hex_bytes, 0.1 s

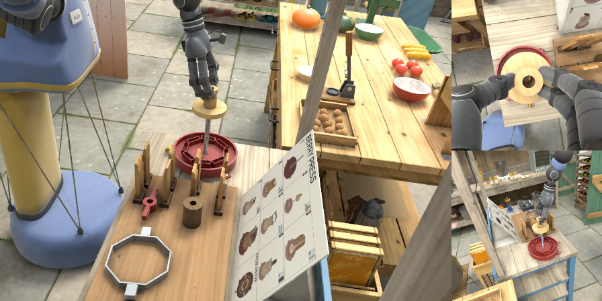R 14 577 1115, 32 94 -13, -32 -2 -95, 28, tips 0 -25 176, 15 26 178, -15 25 178. Base. Camera 1689, 6 58 81, 99 -10 0

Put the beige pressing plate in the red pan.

7CE7F9885800800800E96800800800800800800800800800800800800
